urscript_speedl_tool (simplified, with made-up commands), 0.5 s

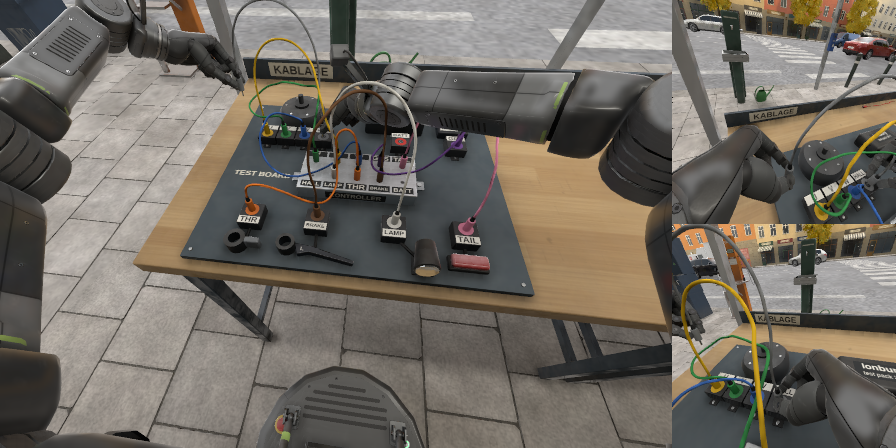R -31 353 517, -65 75 12, 15 -2 99, 0, tips 14 36 124, 16 58 126, 7 45 63, -10 43 56, -22 41 51. L -228 289 595, 65 74 -14, -21 0 -98, 1, tips 14 -36 124, 16 -59 127, 7 -44 65, -10 -42 58, -22 -40 53. Base. Camera 419, -2 82 57, 100 2 0

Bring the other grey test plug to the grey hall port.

right: speedl(in_tool([-0.011, -0.001, 0.010, 0.01, 0.02, -0.01]), a=5)
right: rq_move(255)
right: set_thumb([0.001, 0.003, -0.002])
right: set_index([0.001, -0.003, -0.002])
right: set_middle([0.000, 0.000, 0.000])
right: set_ring([0.000, 0.000, 0.000])
right: set_little([0.000, 0.000, 0.000])
left: speedl(in_tool([0.001, 0.001, 0.000, 0.00, 0.00, 0.00]), a=5)
left: rq_move(255)
left: set_thumb([0.000, 0.000, 0.000])
left: set_index([0.000, 0.000, 0.000])
left: set_middle([0.000, 0.000, 0.000])
left: set_ring([0.000, 0.000, 0.000])
left: set_little([0.000, 0.000, 0.000])
set_base([0.000, 0.000, 0.000])
